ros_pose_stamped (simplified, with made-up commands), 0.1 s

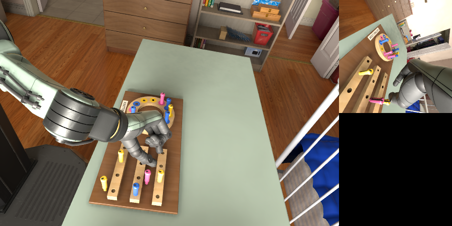R 556 -125 96, 52 -12 -84, 25 97 2, 10, tips 19 35 149, 21 77 150, 8 53 90, -13 49 79. Camera 573 -467 582, 0 71 -70, 98 13 13
pose: {position: {x: 0.5559, y: -0.1254, z: 0.0958}, orientation: {x: 0.124, y: 0.952, z: -0.026, w: 0.278}}
gripper: {position: 0.0102}
thumb: {thumb_x: 0.0193, thumb_y: 0.0354, thumb_z: 0.1486}
index: {index_x: 0.0206, index_y: 0.0766, index_z: 0.1498}
middle: {middle_x: 0.0078, middle_y: 0.0528, middle_z: 0.0895}
ring: {ring_x: -0.0135, ring_y: 0.0488, ring_z: 0.0795}

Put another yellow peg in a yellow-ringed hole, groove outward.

pose: {position: {x: 0.5691, y: -0.1457, z: 0.0933}, orientation: {x: 0.124, y: 0.930, z: -0.023, w: 0.345}}
gripper: {position: 0.0104}
thumb: {thumb_x: 0.0194, thumb_y: 0.0352, thumb_z: 0.1486}
index: {index_x: 0.0200, index_y: 0.0768, index_z: 0.1502}
middle: {middle_x: 0.0081, middle_y: 0.0531, middle_z: 0.0898}
ring: {ring_x: -0.0134, ring_y: 0.0487, ring_z: 0.0793}
